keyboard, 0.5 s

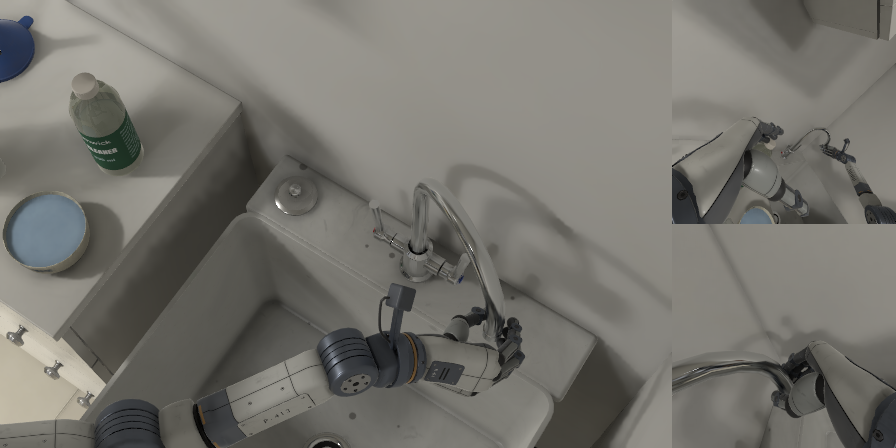R 144 1237 409, 48 56 67, 81 0 -58, 16, tips 15 30 125, 21 61 125, 4 61 125, -12 62 122, -28 63 109. L -529 1088 693, 69 21 -70, -72 7 -69, 96, tips 15 12 123, 21 -106 124, 4 -106 125, -13 -107 122, -28 -104 102. Camera 1777, -4 91 40, 100 5 0

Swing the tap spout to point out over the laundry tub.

R> a39 s13 k1 e6 j2 x16 thumb 0 10 -2 index 0 -6 -2 middle 0 -4 0 ring 0 -6 0 little 0 -5 0
